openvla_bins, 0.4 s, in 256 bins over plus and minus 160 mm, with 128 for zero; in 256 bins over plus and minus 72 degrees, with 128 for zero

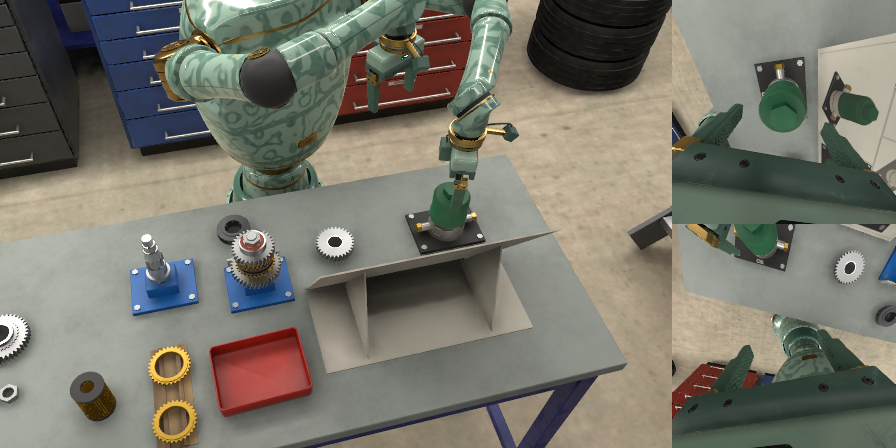R 111 -260 1282, -1 63 78, -75 51 -42, 90. L 244 -82 1294, -1 62 78, -12 78 -62, 110. Base. Camera 1105, 1 -63 -78

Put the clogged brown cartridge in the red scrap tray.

128 128 128 128 128 128 209 128 152 157 128 128 128 255 128 128 128
